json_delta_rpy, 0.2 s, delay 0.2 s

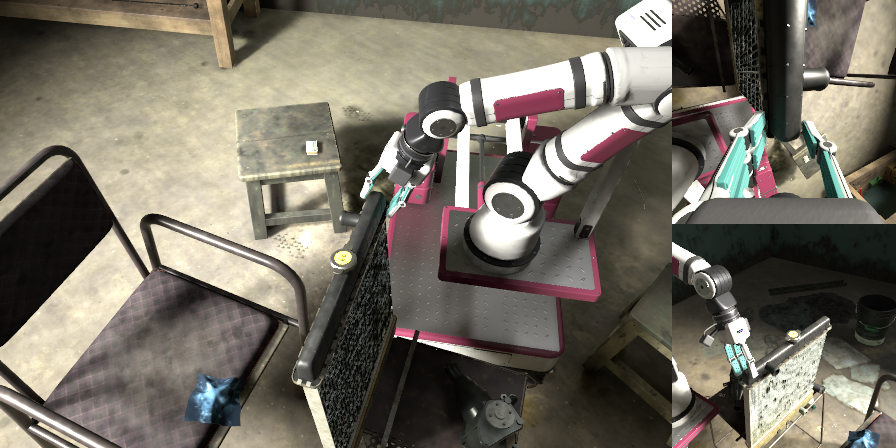R 485 -269 889, -6 -35 -94, -16 -92 35, 47. Camera 1231 -218 1696, -63 -12 -77, -17 98 -1

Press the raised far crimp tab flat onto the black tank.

{"arm": {"position": {"x": -0.1, "y": 0.2, "z": 1.2}}}
